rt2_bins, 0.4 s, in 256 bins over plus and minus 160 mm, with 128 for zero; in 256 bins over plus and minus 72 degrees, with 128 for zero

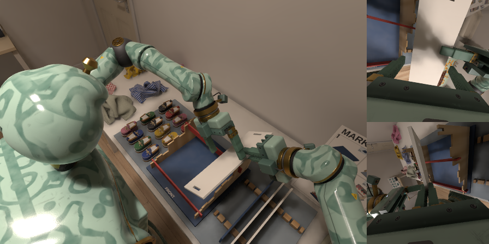R 479 -166 299, 1 76 -65, 0 -65 -76, 6. L 438 -121 299, 1 -64 -77, 0 -77 64, 110. Base. Camera 145 -281 799, 42 50 -76, 75 -66 -2

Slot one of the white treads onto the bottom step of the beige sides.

0 128 128 128 128 128 128 255 128 115 115 126 129 128 0 128 128 128
